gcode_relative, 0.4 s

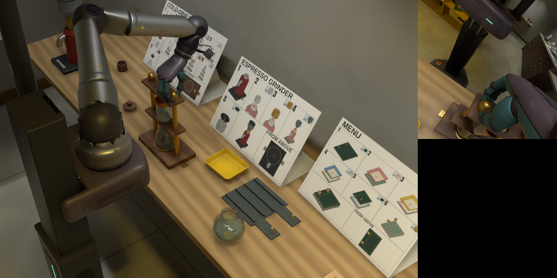R 416 219 288, 1 -1 -100, -100 -4 -1, 18, tips 14 28 124, 24 61 125, 6 60 125, -10 43 56, -22 42 51. Base. Camera -359 -1050 1377, 44 61 -65, 81 -59 0

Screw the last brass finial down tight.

G91 G1 X-0.1 Y0.3 Z0.5 A0.0 B-0.1 C3.2 S24.1
M100 (thumb) -3.2 -19.0 4.3
M100 (index) 1.6 12.5 3.1
M100 (middle) 0.0 8.1 1.5
